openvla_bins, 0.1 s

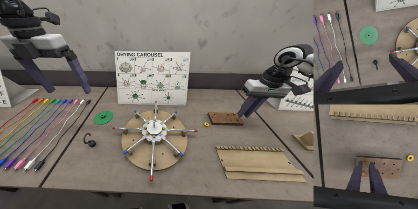R 409 44 491, 0 73 68, -99 -8 9, 18. L -321 -56 380, 0 73 68, 100 2 -3, 128. Base. Camera 1227, 0 -73 -68

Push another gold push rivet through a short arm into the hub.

129 134 133 129 124 125 37 128 128 128 128 128 128 255 128 128 128
